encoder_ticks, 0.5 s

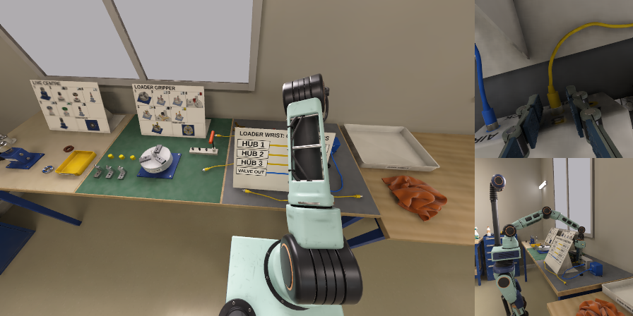R joints -4 63 -27 67 25 64 -24, 611 -118 903, -14 -1 -99, 0 100 -1, 36. Torso joints 431. Base. Camera -5 141 1560, 62 5 -79, 8 -100 0
2004,2760,1736,2807,2330,2777,1776,36,431,0,0,2048

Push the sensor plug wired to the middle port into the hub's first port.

1962,2690,1729,2839,2309,2816,1802,36,431,0,0,2048
